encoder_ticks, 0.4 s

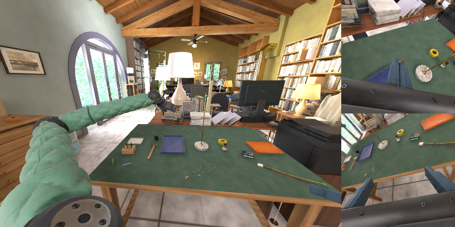R joints 60 54 -46 142 66 -59 -135, 581 -67 204, 50 73 -46, 72 -65 -24, 110. L joints 60 96 -45 116 -103 51 28, 697 638 261, 82 0 -57, 0 -100 0, 0. Torso joints 484. Camera 122 70 489, 66 69 -29, 72 -69 0
2735,2662,1527,3668,2802,1380,506,110,2730,3144,1537,3365,871,2631,2364,0,484

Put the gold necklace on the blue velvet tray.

2735,2662,1527,3668,2802,1380,507,110,2671,3153,1479,3393,733,2595,2515,0,484
